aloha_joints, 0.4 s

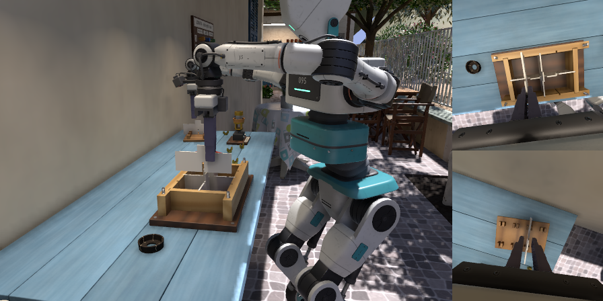R joints 121 82 -115 56 -89 97 -8, 365 -695 111, 0 1 -100, -32 -95 -1, 21. L joints 108 33 -100 82 105 -92 20, 523 181 149, 1 -1 -100, -48 -88 0, 3. Torso joints 285. Base. Camera 755 1020 403, -30 -92 -26, -95 31 -1
[1.885, 0.577, -1.738, 1.438, 1.829, -1.605, 0.344, 0.03, 2.105, 1.431, -2.000, 0.986, -1.561, 1.695, -0.132, 0.17, 0.285, 0.000, 0.000, 0.000]

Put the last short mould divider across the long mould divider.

[1.863, 0.579, -1.743, 1.443, 1.818, -1.592, 0.337, 0.00, 2.045, 1.430, -2.013, 0.970, -1.529, 1.630, -0.145, 0.17, 0.285, 0.000, 0.000, 0.000]
